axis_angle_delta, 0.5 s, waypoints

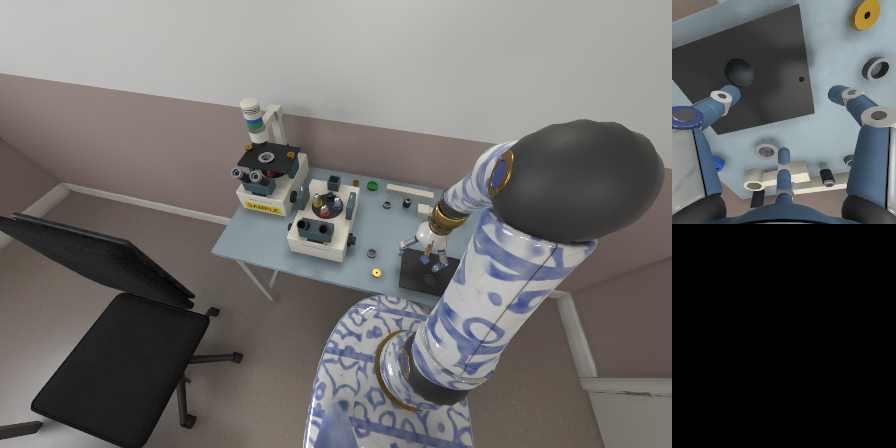R 379 -39 81, 1 1 -100, 75 66 1, 108, tips 0 -62 146, 54 31 146, -54 31 146. Base. Camera 10 164 716, 55 11 -83, 19 -98 0

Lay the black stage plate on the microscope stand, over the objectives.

position: -0.3 0.0 -5.8; gripper: 10.9; thumb: 0.0 0.0 0.0; index: 0.0 0.0 0.0; middle: 0.0 0.0 0.0
base: 0.0 0.0 0.0
